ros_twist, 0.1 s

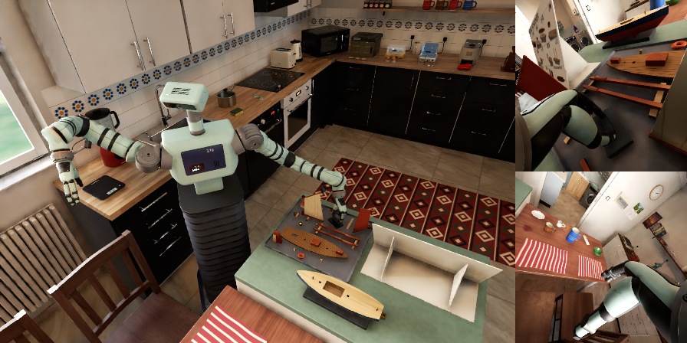R 313 -444 541, 0 0 -100, 100 0 0, 81, tips 13 -10 103, 18 89 104, 3 90 105. L 282 581 29, 4 -30 -95, -98 -20 2, 14, tips 13 -20 104, 13 -57 105, 5 -37 54. Base. Camera 1267 -38 1164, -79 19 -58, 28 96 -7

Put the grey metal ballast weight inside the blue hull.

right_twist: {linear: {x: 0.001, y: 0.004, z: 0.001}, angular: {x: 0.00, y: 0.00, z: 0.00}}
right_gripper: {position: 0.081}
right_thumb: {thumb_x: 0.000, thumb_y: 0.000, thumb_z: 0.000}
right_index: {index_x: 0.000, index_y: 0.000, index_z: 0.000}
right_middle: {middle_x: 0.000, middle_y: 0.000, middle_z: 0.000}
left_twist: {linear: {x: 0.001, y: 0.002, z: 0.023}, angular: {x: 0.00, y: 0.00, z: 0.00}}
left_gripper: {position: 0.000}
left_thumb: {thumb_x: 0.001, thumb_y: 0.028, thumb_z: 0.012}
left_index: {index_x: -0.002, index_y: -0.022, index_z: 0.017}
left_middle: {middle_x: 0.000, middle_y: 0.000, middle_z: 0.000}
cmd_vel: {linear: {x: 0.000, y: 0.000}, angular: {z: 0.00}}
